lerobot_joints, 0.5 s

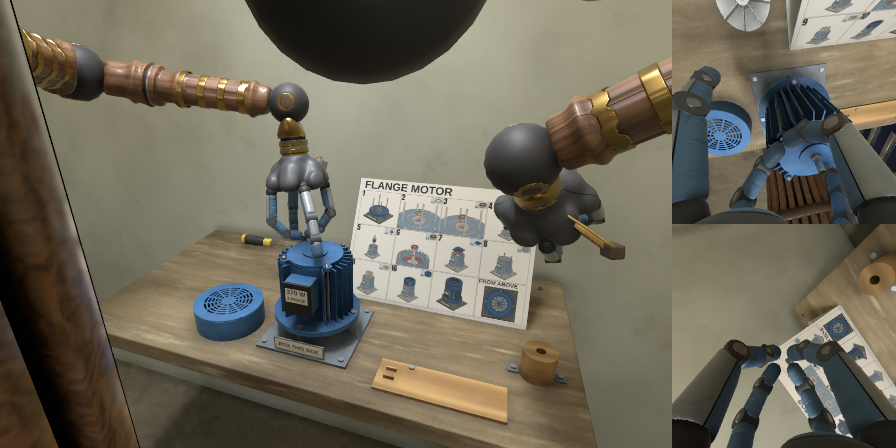R joints 73 103 -130 146 4 -75 11, 579 -412 289, 78 -26 -57, 12 95 -27, 19, tips 0 -19 179, 19 0 178, 0 19 178, -20 0 178. L joints 37 81 -101 107 89 -77 -160, 582 58 194, -15 -14 -98, 64 -77 1, 3, tips 0 11 163, 116 0 177, -1 -12 163, -115 0 177. Torso joints 419. Base. Camera -138 -316 569, 85 35 -39, 37 -93 -2
{"right_j1.pos": 73.0, "right_j2.pos": 103.3, "right_j3.pos": -130.4, "right_j4.pos": 145.6, "right_j5.pos": 4.2, "right_j6.pos": -75.4, "right_j7.pos": 11.0, "right_grip.pos": 10, "right_thumb_x.pos": 0.0, "right_thumb_y.pos": -19.3, "right_thumb_z.pos": 178.6, "right_index_x.pos": 19.2, "right_index_y.pos": -0.2, "right_index_z.pos": 178.4, "right_middle_x.pos": 0.2, "right_middle_y.pos": 19.3, "right_middle_z.pos": 178.3, "right_ring_x.pos": -19.6, "right_ring_y.pos": -0.5, "right_ring_z.pos": 178.3, "left_j1.pos": 37.0, "left_j2.pos": 81.2, "left_j3.pos": -101.5, "left_j4.pos": 107.4, "left_j5.pos": 88.8, "left_j6.pos": -77.0, "left_j7.pos": -160.3, "left_grip.pos": 2, "left_thumb_x.pos": 0.0, "left_thumb_y.pos": 10.9, "left_thumb_z.pos": 162.9, "left_index_x.pos": 115.6, "left_index_y.pos": 0.0, "left_index_z.pos": 177.2, "left_middle_x.pos": -0.5, "left_middle_y.pos": -12.1, "left_middle_z.pos": 162.8, "left_ring_x.pos": -115.1, "left_ring_y.pos": -0.1, "left_ring_z.pos": 176.7, "t1.pos": 419.2, "forward.pos": 0.0, "left.pos": 0.0, "turn_left.pos": 0.0}

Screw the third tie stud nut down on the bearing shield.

{"right_j1.pos": 73.0, "right_j2.pos": 103.3, "right_j3.pos": -130.4, "right_j4.pos": 145.6, "right_j5.pos": 4.2, "right_j6.pos": -75.3, "right_j7.pos": 11.0, "right_grip.pos": 10, "right_thumb_x.pos": 0.0, "right_thumb_y.pos": -19.4, "right_thumb_z.pos": 178.6, "right_index_x.pos": 19.4, "right_index_y.pos": -0.2, "right_index_z.pos": 178.5, "right_middle_x.pos": 0.2, "right_middle_y.pos": 19.3, "right_middle_z.pos": 178.2, "right_ring_x.pos": -19.9, "right_ring_y.pos": -0.4, "right_ring_z.pos": 178.4, "left_j1.pos": 39.0, "left_j2.pos": 80.3, "left_j3.pos": -101.5, "left_j4.pos": 110.7, "left_j5.pos": 84.4, "left_j6.pos": -75.1, "left_j7.pos": -125.5, "left_grip.pos": 7, "left_thumb_x.pos": 0.0, "left_thumb_y.pos": 16.7, "left_thumb_z.pos": 162.8, "left_index_x.pos": 117.6, "left_index_y.pos": 0.0, "left_index_z.pos": 176.2, "left_middle_x.pos": -0.3, "left_middle_y.pos": -17.7, "left_middle_z.pos": 162.4, "left_ring_x.pos": -117.1, "left_ring_y.pos": -0.1, "left_ring_z.pos": 175.7, "t1.pos": 419.1, "forward.pos": 0.0, "left.pos": -0.1, "turn_left.pos": 0.0}
